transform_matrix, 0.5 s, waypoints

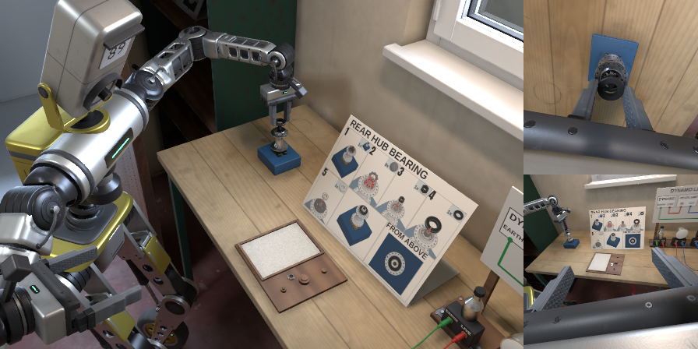R 321 -373 441, 47 84 -26, 88 -46 10, 110. L 356 469 167, 0 1 -100, -72 -69 0, 36. Base. Camera 664 -742 1019, -22 73 -65, 96 29 0
right matrix: 0.034 0.881 0.473 0.321 0.279 -0.462 0.842 -0.373 0.960 0.103 -0.261 0.441; gripper: 0.110
left matrix: 0.694 -0.720 0.001 0.356 -0.720 -0.694 0.005 0.469 -0.003 -0.004 -1.000 0.167; gripper: 0.036
base: 0.000 0.000 0.000

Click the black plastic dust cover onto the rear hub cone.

left matrix: 0.684 -0.730 0.009 0.356 -0.730 -0.684 0.006 0.469 0.001 -0.011 -1.000 0.143; gripper: 0.000
